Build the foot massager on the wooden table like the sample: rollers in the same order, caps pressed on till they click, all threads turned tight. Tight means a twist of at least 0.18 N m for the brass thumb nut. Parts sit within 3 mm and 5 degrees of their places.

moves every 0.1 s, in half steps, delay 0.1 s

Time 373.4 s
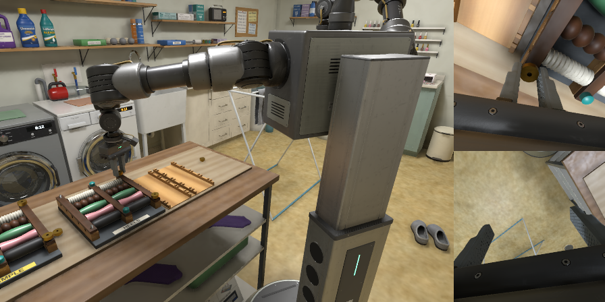C523 R593535542500600500407500464110e655460557 L396628487500600500441500420023e420534438

L502500500500622500500
L502500500500622500500e499488504
L502500500500624500500
L502500500500622500500
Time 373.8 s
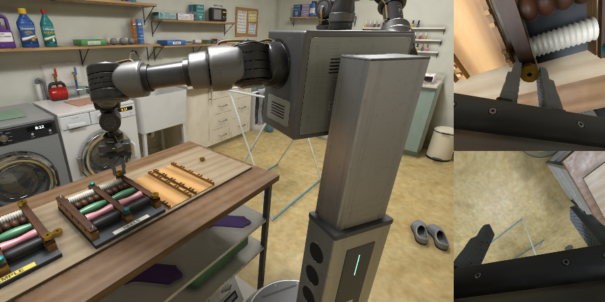C523 R593535542500600500407500464110e655460557 L396628488500600500400500490023e420532439

L502500500500622500500
L500500500500622500500
L500500500500622500500
L500500500500620500500
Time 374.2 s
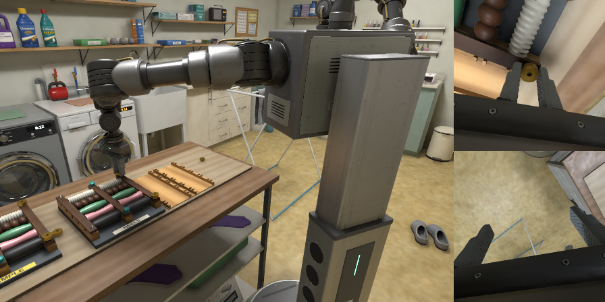C523 R593535542500600500407500464110e655460557 L396628487500600500419500559023e420531439

L500500500502624500500e498484502
L500500500502624500500
L500500500500624500500
L500500500500622502500
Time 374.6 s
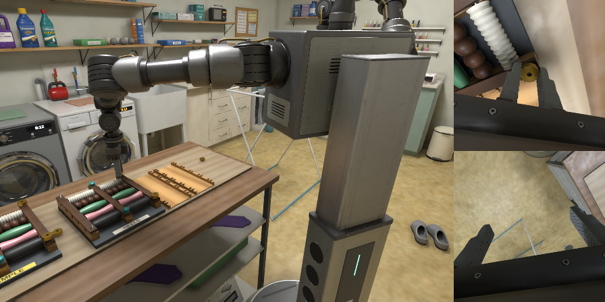C523 R593535542500600500407500464110e655460557 L396628487501600500501500600023e419529440

L500500500502620502500
L500500500502622500500
L500500500500622500500
L500500502500622500500
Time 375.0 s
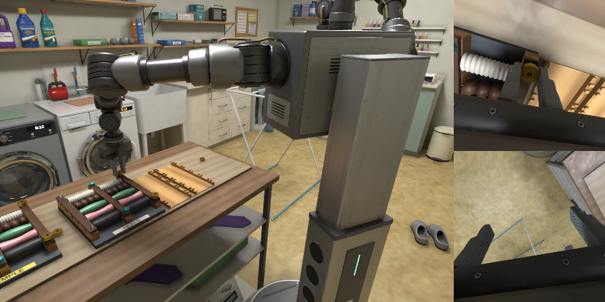C523 R593535542500600500407500464110e655460557 L396628487500600500575500566023e419528441

L500500502500620500500e501486506
L500500502500622500500
L500500500500622500500
L500498500500622500500
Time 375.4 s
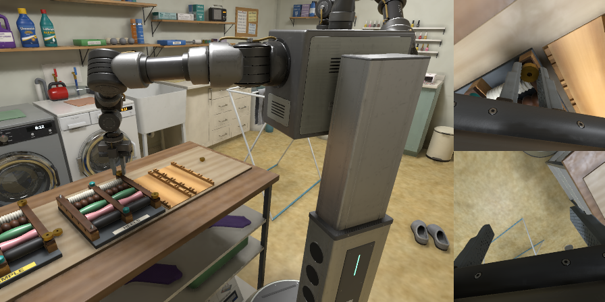C523 R593535542500600500407500464110e655460557 L396629487500600500599500488023e419526442

L500498502500622500500
L502498502502622500500
L502498502502614500500
L502498502500580500500e499490506
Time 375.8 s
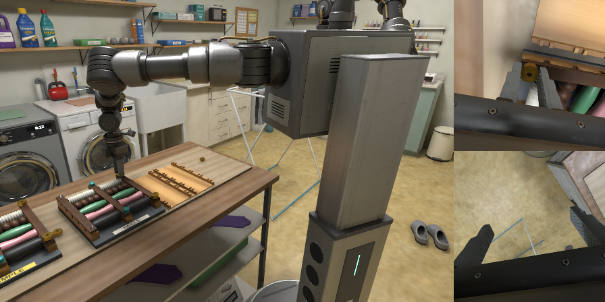C523 R593535542500600500407500464110e655460557 L396629487500600500559500419023e419524442

L502498502500542500510
L502498502500516500508
hold
L500500498
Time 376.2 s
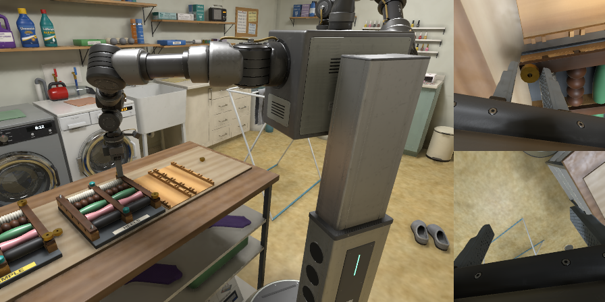C523 R593535542500600500407500464110e655460557 L396628488500600500542500409033e419523443

hold
hold
hold
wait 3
L500500498500454500500
